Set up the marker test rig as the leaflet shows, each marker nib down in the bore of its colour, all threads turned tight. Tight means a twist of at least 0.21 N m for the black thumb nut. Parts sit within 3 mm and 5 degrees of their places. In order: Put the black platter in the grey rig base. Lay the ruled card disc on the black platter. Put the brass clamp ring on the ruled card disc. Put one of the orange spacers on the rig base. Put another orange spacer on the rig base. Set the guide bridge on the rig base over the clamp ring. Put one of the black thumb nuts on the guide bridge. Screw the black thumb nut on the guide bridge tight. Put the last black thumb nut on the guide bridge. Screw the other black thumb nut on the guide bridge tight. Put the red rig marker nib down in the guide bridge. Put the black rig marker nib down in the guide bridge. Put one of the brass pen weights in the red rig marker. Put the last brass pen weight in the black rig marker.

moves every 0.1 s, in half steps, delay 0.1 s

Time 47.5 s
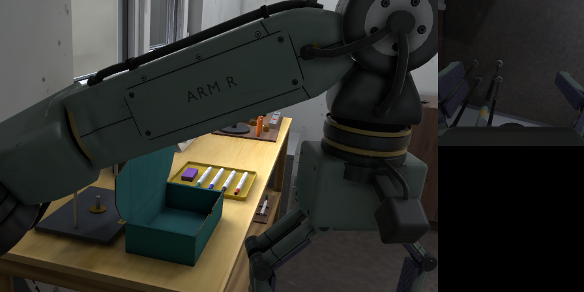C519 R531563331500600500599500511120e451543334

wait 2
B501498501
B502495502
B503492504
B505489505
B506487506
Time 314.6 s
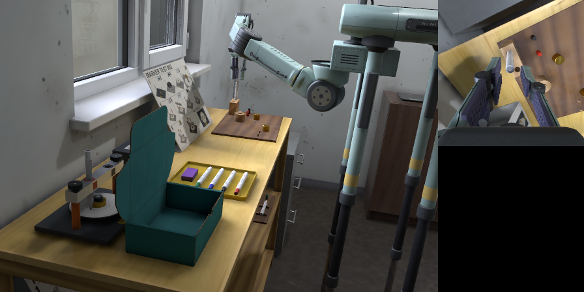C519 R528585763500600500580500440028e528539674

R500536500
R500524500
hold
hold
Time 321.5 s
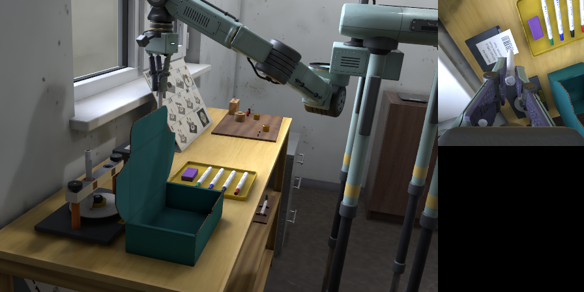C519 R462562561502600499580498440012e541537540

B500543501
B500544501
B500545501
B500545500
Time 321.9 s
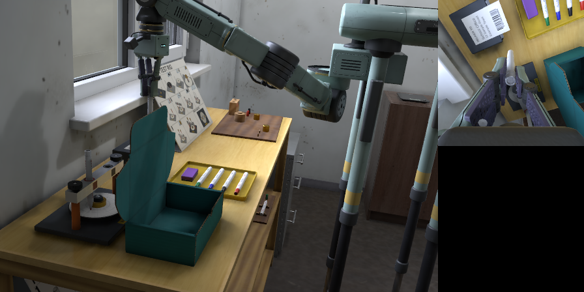C519 R458562543502600499580498441012e537537522

B500545501
B500545501
B500543501
B500540500
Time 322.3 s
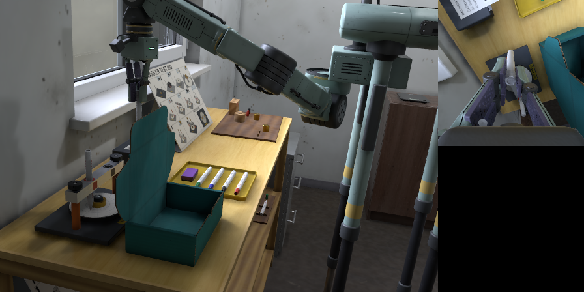C519 R454562524502600499581498441012e533537504

B500537500
B500534501
B500530501
B500526501
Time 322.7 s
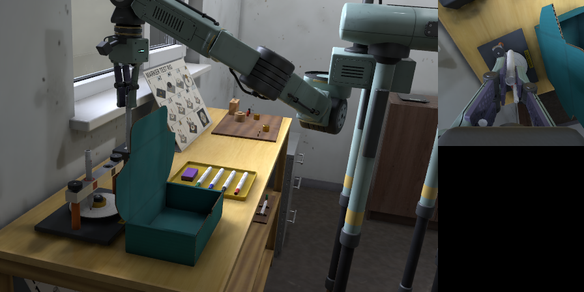C519 R450562511502600499581498441012e529537489

B500522500
B500516500
B500512500
B500506500
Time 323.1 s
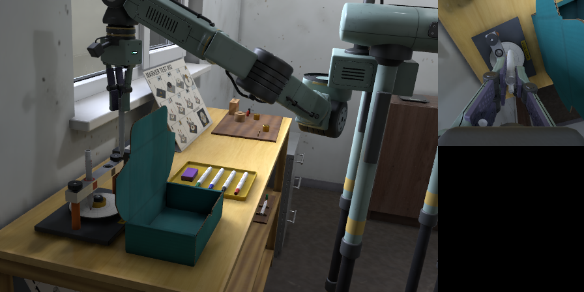C519 R448562502502600499581498441012e527537480

hold
hold
R491502505
R481506505
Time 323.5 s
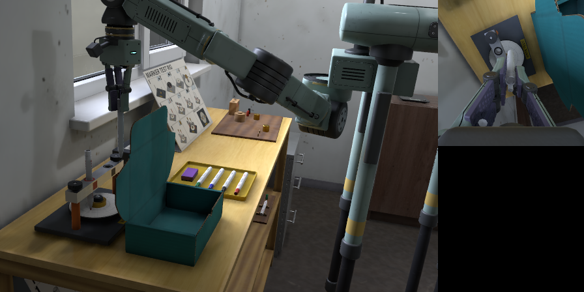C519 R448562501502600499581498441012e526537479

R468512511
R463514515502500501500
R468514513
R481512505
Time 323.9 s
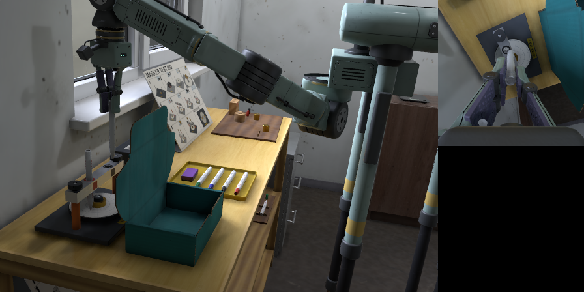C519 R441564503502600500581499441012e522538482

R492508502
R498502501501500502500
hold
R500500500
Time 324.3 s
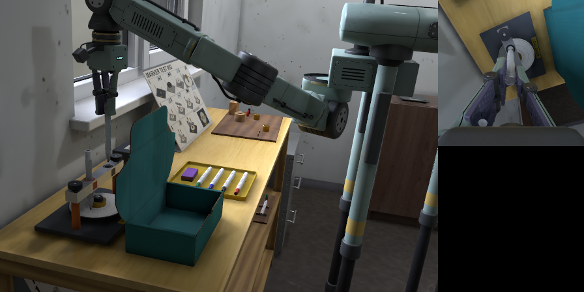C519 R440566504501600500581499441012e520539483

R500502500
R500514500
R500526500e504506493
R500532500
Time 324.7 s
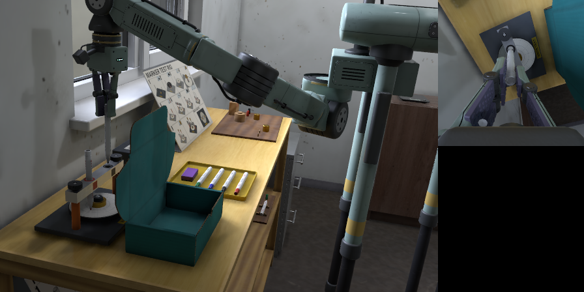C519 R440568504501600500581499441012e520540482

R499526498
R499516498
hold
hold
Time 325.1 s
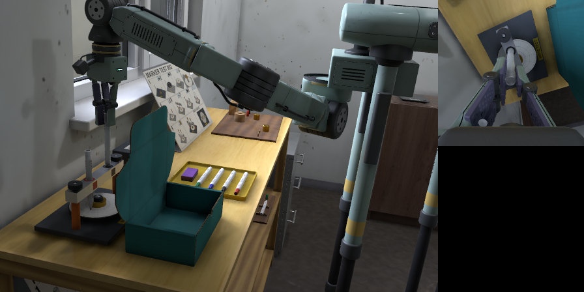C519 R439572503501600500581499441012e521542481

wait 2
R500502500
R500506500
R500510500
R502512499
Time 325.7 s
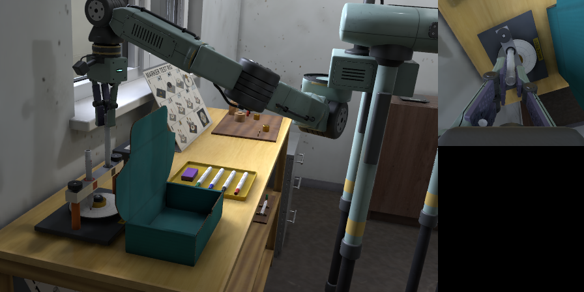C519 R439573503501600500581499441012e521542480

R502512501
R501510502
R498506501
hold
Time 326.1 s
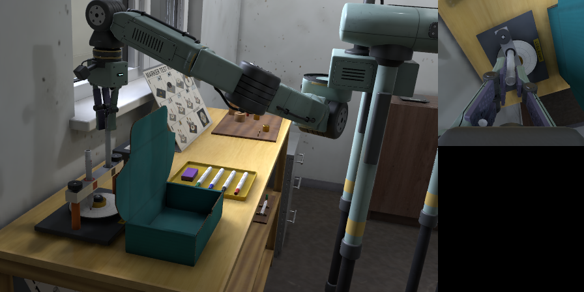C519 R440575504501600500581500441012e521544480

hold
R500502500
R500510500
R500522500
R500536500
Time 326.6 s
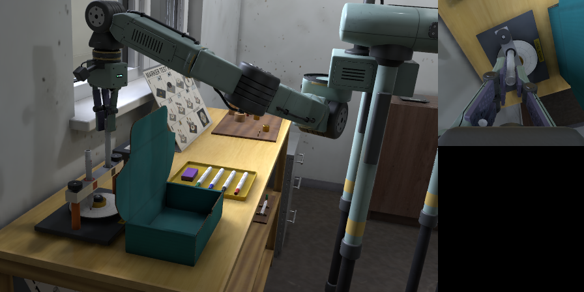C519 R440576504501600500581499441012e521544479

R500546500e505518488
R502544499e509506489
R502536499e510494493
R500524500e506490498
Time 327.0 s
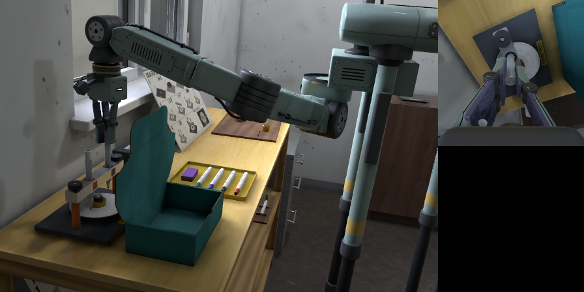C519 R439583504501600500581499441012e522547477

R500514500500500500513
R500506500
hold
hold
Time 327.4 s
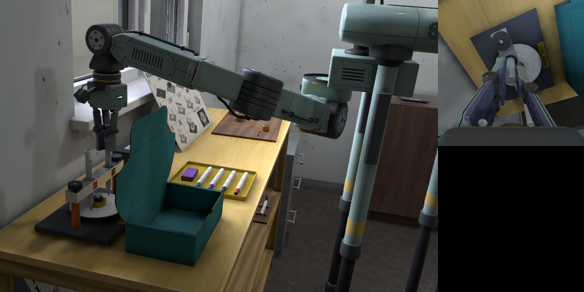C519 R440588504501600500581499441016e523546477

hold
hold
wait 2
R500484500
R500468500500500500517
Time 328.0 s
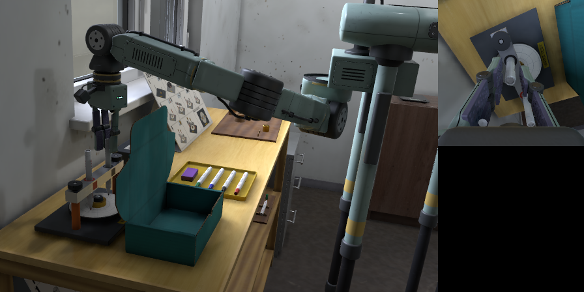C519 R440588504501600500581499441025e523546477

R501454502
R504452507
R516464527e505478505
R531482549e512480499
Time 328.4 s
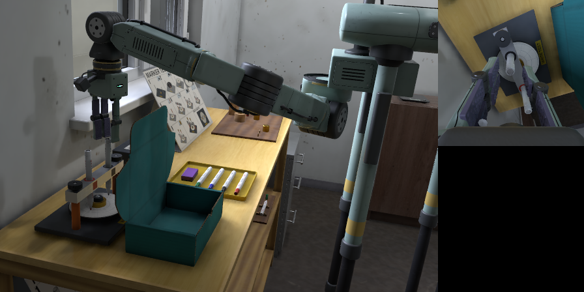C519 R440580504501600500581499441038e523543478

R548496574e515486494
R556502588e514494492
R561506597e509494495
R564508600e504492501
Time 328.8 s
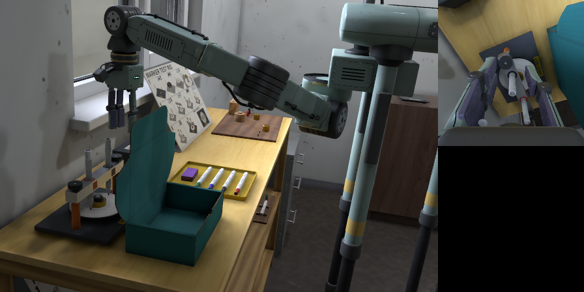C519 R448578517500600499581499441042e526540478

R564510600e498490507
R563510598e494490510
R563510598e487490514
R563512598e483488519
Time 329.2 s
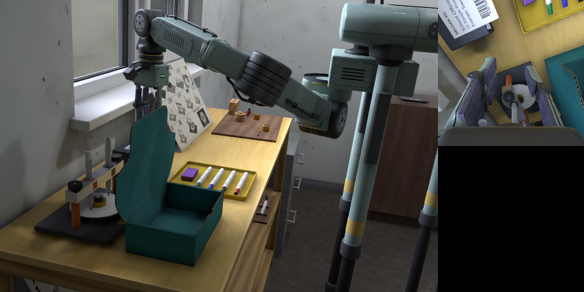C519 R461580538500600499581499441042e526538478

R564510602e479484527
R563510603e476482532
R562508601e462500536
R562508601e451512541
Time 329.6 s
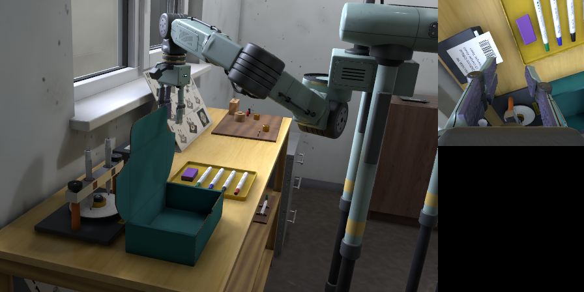C519 R474582558500600499581499441042e522535484

R561510599
R563510598e447508557
R563510596e445514563
R561512599e449504571
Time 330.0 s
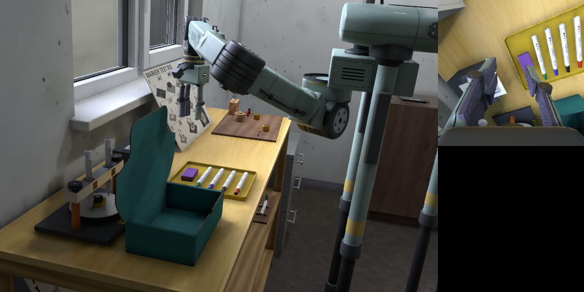C519 R487584579500600499581499441042e512536494

R561514599e448508581
R563514598e448514588
R563516596e457508591
R561518599e465498597
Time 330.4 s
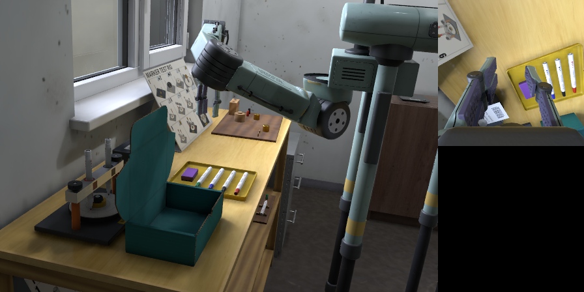C519 R499587599501600499581499441042e501538510

R561520597e464516606
R563522596e469520609
R563524596e483506609
R560522595502500501500
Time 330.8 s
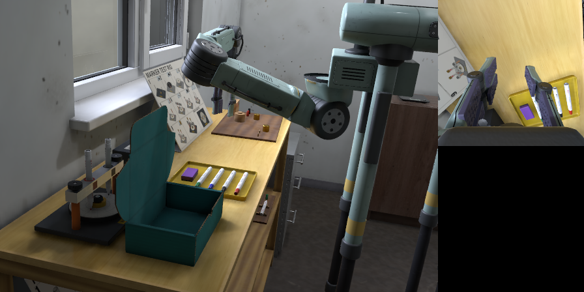C519 R512591620501600499581499441042e493539532

R563524596
R560524595e501520612
R563524598e505534619
R563524596e513530613
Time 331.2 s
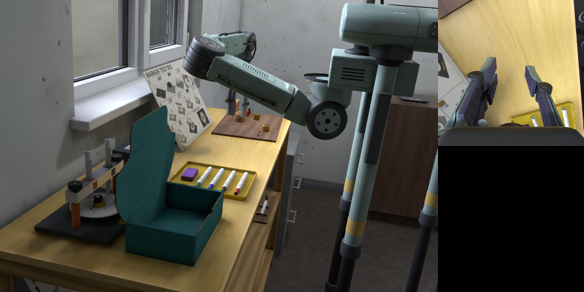C519 R525596639500600500581500441042e493540555

R563524596e527516609
R558524596e536508604
R561524597e542510602
R561524599e547516601
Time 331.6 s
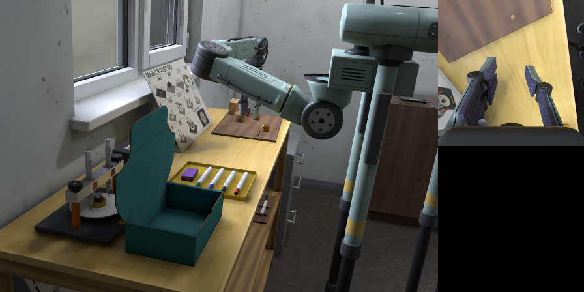C519 R536600657500600499581499441042e497544579

R561526597e555518597
R557528592e559518589
R551528583e555522578
R544526573e552520566
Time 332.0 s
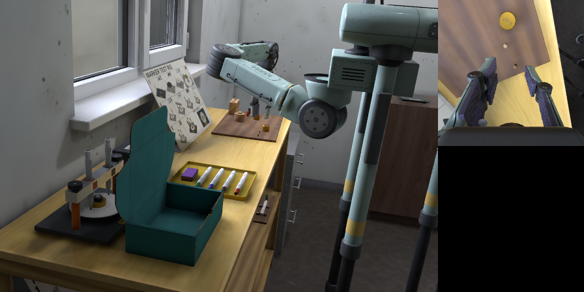C519 R549605677500600499581499441042e509548599

R529522550
R516518529
R504510513
hold
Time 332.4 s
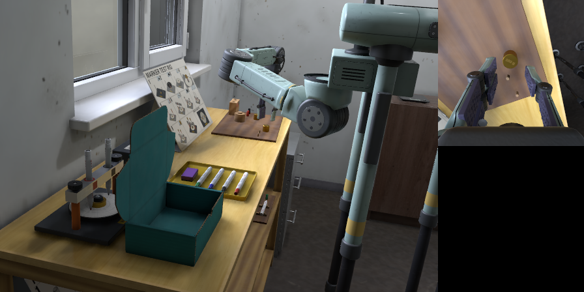C519 R557611690500600499581500441042e517552610

R498500501
hold
R499502498
R500514500
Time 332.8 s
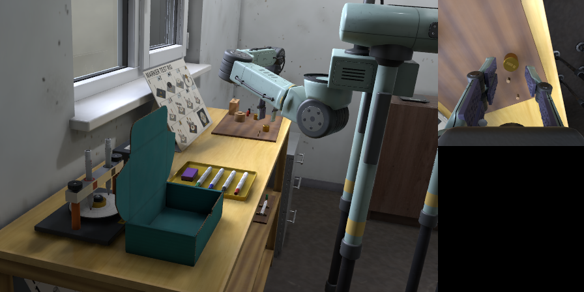C519 R557611691500600500581500441042e517552610

R500530500
R500542500
R498542499e496516501
R500532500
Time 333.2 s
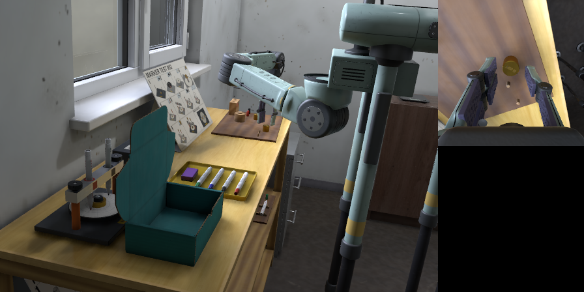C519 R557617691500600500581500441042e516555610

R500522500
hold
hold
hold
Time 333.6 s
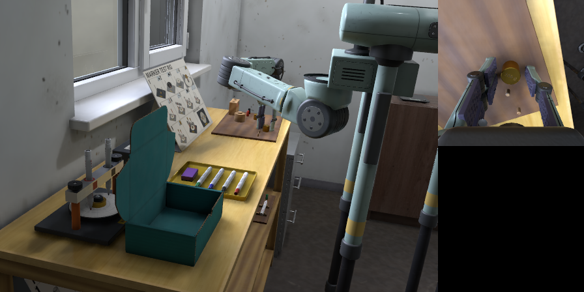C519 R557622691500600500581500441042e516557610

R500500500500500500472
hold
hold
hold
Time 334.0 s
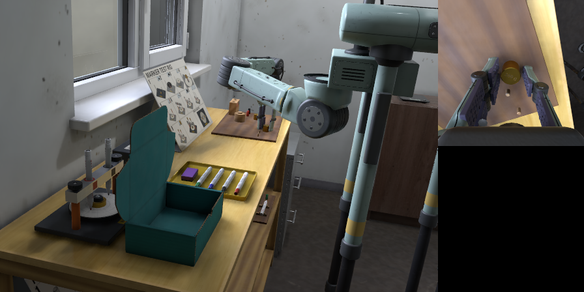C519 R557622691500600500581500441031e516557610

hold
hold
hold
hold
R500488500
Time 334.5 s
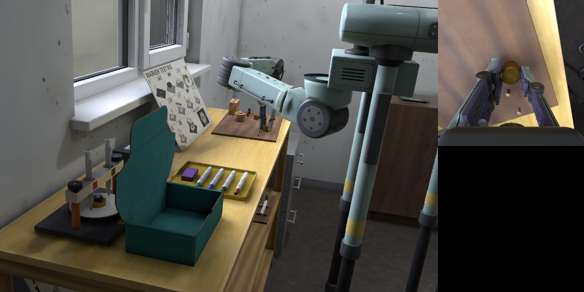C519 R557622691500600500581500441025e516557610

R496474495
R485462477
R475458455e468472461
R462452434e454464440
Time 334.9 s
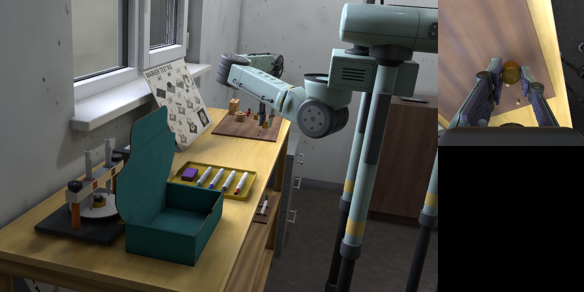C519 R556616688500600500581500441025e515555608

R454450419e448464426
R448452411e447468417
R447454409e452472412
R445454408e455476407
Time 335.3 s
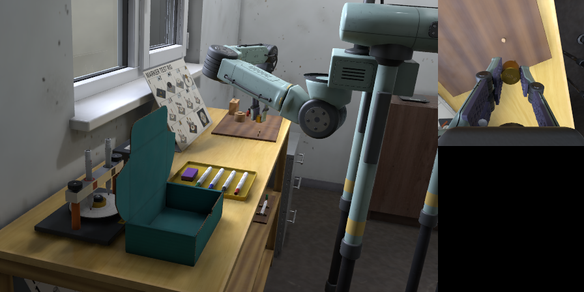C519 R546606671500600501581501441025e504548593

R443456404e460478403
R443458404e465480400
R445462408e471484400
R442464406e475490397
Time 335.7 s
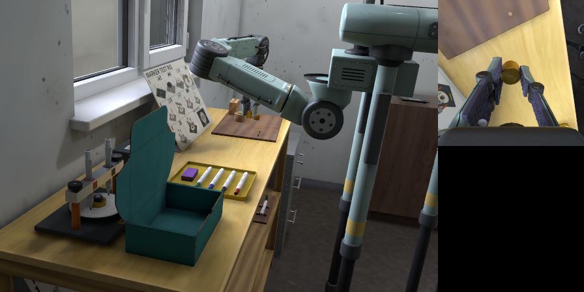C519 R536599654500600501581501441025e496543573

R437466404e480494393
R440466405e489494395
R440464407
R442462406
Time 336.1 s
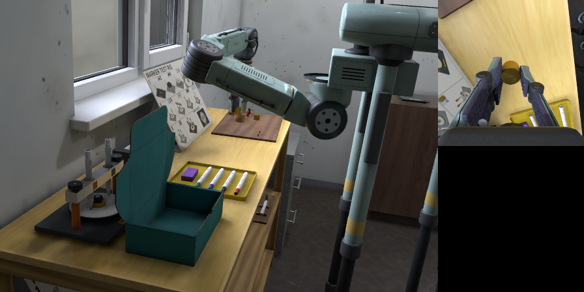C519 R523591633500600501581501441025e492541551

R442462404
R442464406e511504401
R439464403e517506399
R441466402e524504402
